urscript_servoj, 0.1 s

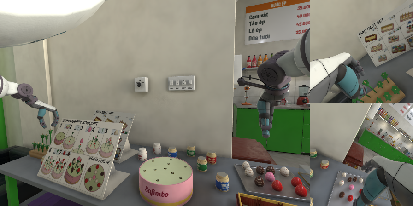R joints 107 72 -102 102 58 -55 56, 728 -480 254, 2 0 -100, 97 -24 2, 119, tips 21 -14 152, 34 130 154, 9 130 155. L joints 77 83 -75 80 98 -41 -15, 662 705 201, 1 0 -100, -99 12 -1, 31, tips 22 -32 153, 34 -84 155, 9 -84 154. Torso joints 536. Base. Camera 34 -296 417, 92 37 -9, 37 -93 -2
servoj([1.8597, 1.2601, -1.7794, 1.7774, 1.0046, -0.9595, 0.9754]) # right
rq_move(0) # right
set_thumb([0.021, -0.014, 0.152]) # right
set_index([0.034, 0.130, 0.154]) # right
set_middle([0.009, 0.130, 0.155]) # right
servoj([1.3451, 1.4465, -1.3011, 1.4003, 1.7066, -0.7228, -0.2595]) # left
rq_move(188) # left
set_thumb([0.022, -0.032, 0.153]) # left
set_index([0.034, -0.084, 0.155]) # left
set_middle([0.009, -0.084, 0.154]) # left
set_torso([0.536])
set_base([0.000, 0.000, 0.0000])

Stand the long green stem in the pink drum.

servoj([1.8601, 1.2608, -1.7791, 1.7785, 1.0045, -0.9599, 0.9752]) # right
set_middle([0.008, 0.130, 0.155]) # right
servoj([1.3104, 1.4319, -1.3081, 1.3857, 1.7148, -0.6800, -0.2715]) # left
rq_move(197) # left
set_thumb([0.022, -0.036, 0.153]) # left
set_index([0.034, -0.080, 0.155]) # left
set_middle([0.009, -0.081, 0.154]) # left
set_base([0.000, 0.000, -0.0001])
